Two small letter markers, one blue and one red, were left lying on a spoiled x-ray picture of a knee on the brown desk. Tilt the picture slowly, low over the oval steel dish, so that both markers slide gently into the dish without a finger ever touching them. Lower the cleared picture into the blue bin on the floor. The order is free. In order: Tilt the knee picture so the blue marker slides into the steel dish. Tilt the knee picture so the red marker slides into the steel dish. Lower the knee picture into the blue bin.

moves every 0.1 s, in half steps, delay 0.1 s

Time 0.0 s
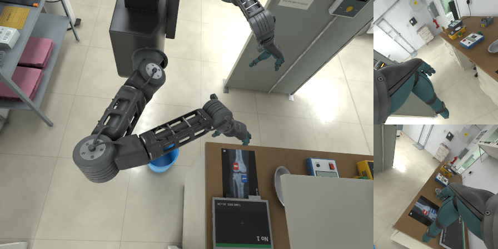C564 R570694328501600499600499497096t515488623i521606624m504606625r487607622e464648288 L613681409500600499400500502096t515512623i521394624m504394625r487393622e573659497

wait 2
R500502500e500490500 L500502500e499496502
Re500480500 Le500492503
Re500472500 Le499488504
Re500466500 Le499486504
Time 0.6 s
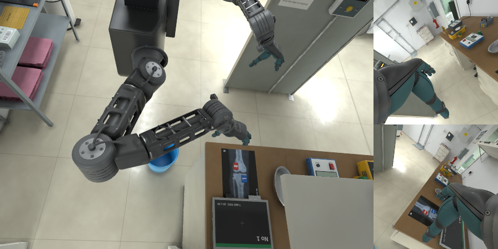C564 R570694328501600499600499497096t515488623i521606624m504606625r487607622e464646288 L613681409500600499400500502096t515512623i521394624m504394625r487393622e573658497

Re502460501 Le499482504
Re503458500 Le499480504
Re506458499 Le498480506
Re507458498 Le498478506
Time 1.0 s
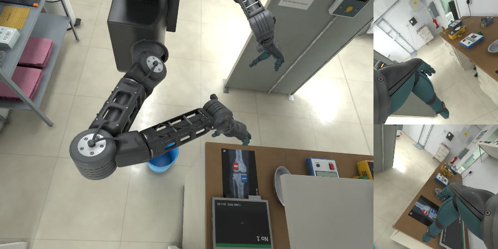C564 R571694328501600499600499498096t515488623i521606624m504606625r487607622e465637288 L613681409500600499400500502096t515512623i521394624m504394625r487393622e573653498

R500500500e507462498 Le498480506
Re507466498 L500498500e499482504
Re507474498 Le499486504
R500500500
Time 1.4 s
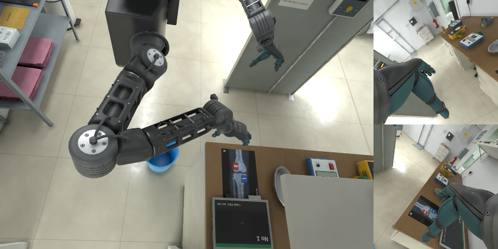C564 R570694328500600499600500498096t515488623i521606624m504606625r487607622e466629288 L613681409500600499400500502096t515512623i521394624m504394625r487393622e573650499

Re503488500 Le499494502
hold
hold
hold
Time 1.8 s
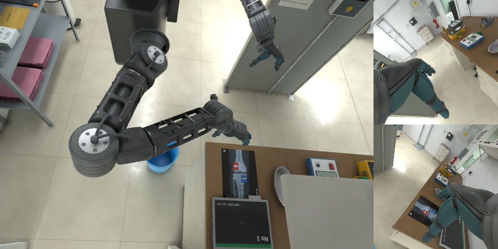C564 R571694328501600499600499498096t515488623i521606624m504606625r487607622e467628287 L613681409500600499400500502096t515512623i521394624m504394625r487393622e573649499

hold
hold
B500497498
B500487491
B500471480
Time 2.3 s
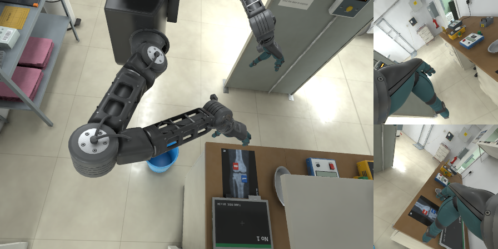C564 R570695328501600499600499497096t515488623i521606624m504606625r487607622e466628287 L613681408500600499400500503096t515512623i521394624m504394625r487393622e573649499

B500456469
B502446462
B503444460
B504449464
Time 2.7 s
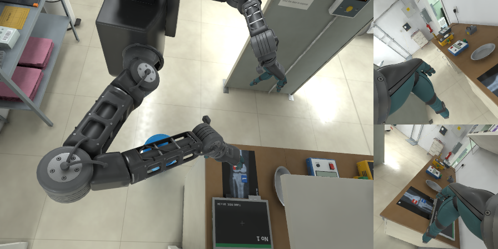C564 R559694297501600499599499487096t515488623i521606624m504606625r487607622e451628268 L610681373500600499401501513096t515512623i521394624m504394625r487393622e579649467

B504460471
B503476483
hold
hold
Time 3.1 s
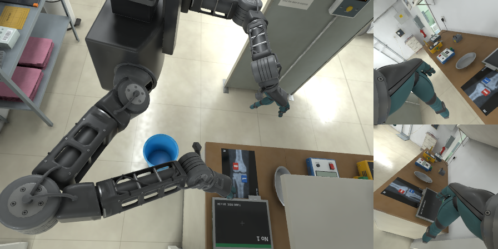C564 R552694281500600499598499481096t515488623i521606624m504606625r487607622e443628258 L607681354500600499402500519096t515512623i521394624m504394625r487393622e582649449

hold
hold
hold
hold
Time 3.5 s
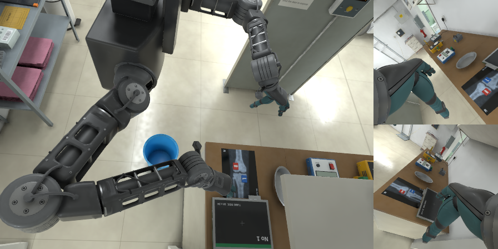C564 R553694282500600499598499481096t515488623i521606624m504606625r487607622e443628259 L607681355500600499402500518096t515512623i521394624m504394625r487393622e582649450

R504506501500496500500t500510501i500490501m500489500r500489500 L500502500498496503500t500490501i500510501m500511500r500511500
R510512503497490500500t500512501i500488501m500488500r500488500 L500504497497490508500t500489501i500512501m500512500r500512500
R522524504496478502500t500512501i500486501m500488500r500489500 L499508494494482515500t500487501i500514501m500512500r500512500
R532536507496468502500t500512500i500489500m500488500r500489500 L498512493490472520500t500488500i500511500m500512500r500512500
R547550510493458502500t500513500i500488500m500488500r500488500 L499518494487462528500t500488500i500512500m500512500r500512500e498518483
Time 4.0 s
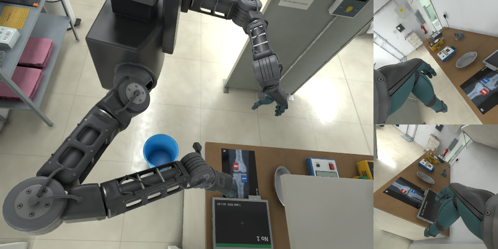C564 R555697282500600498599500489080t515499624i521593625m504595625r488595622e446629257 L607682354495600497401495512080t515501624i521407625m504405625r488405622e582650449

R558558516490450503500t500512500i500490500m500488500r500488500 L496524492482456534500t500488500i500510500m500512500r500512500e499506492
R568564519490442503500t500512500i500489500m500488500r500488500 L498528493478452539500t500488500i500511500m500512500r500512500e498514496
R572566521492440504500t499500500i500499500m500499500r500494500 L496530495476450539500t500499500i500500499m500503500r500506500e496530502
R576566525492438504500t500507499i500495499m500498499r500494500 L491534496474450541500t500493499i500505499m500502499r500506500
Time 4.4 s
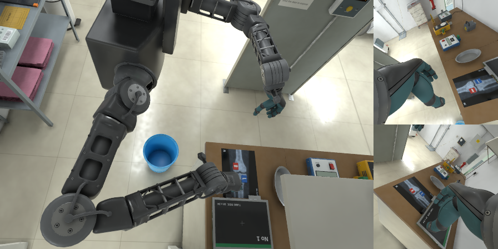C564 R568710285499600491596503528049t515515624i521578626m504579625r488579622e466642250 L605687352473593477407468481049t515485625i521422626m504421625r488421622e581655447

R584562528491438506500t500502500i500496500m500495500r500496500 L488536499472452541500t500498500i500504500m500504500
R592556531491438506500t500504500i500495500m500495500 L488542503469454542500t500496500i500505500r500503500
R596550535492442504500t500503500m500496500 L485550506465454544500t500497500i500503500
R600540533489444502500t501509499i500495499 L480560510462458547500t500489498i500505499m500502499
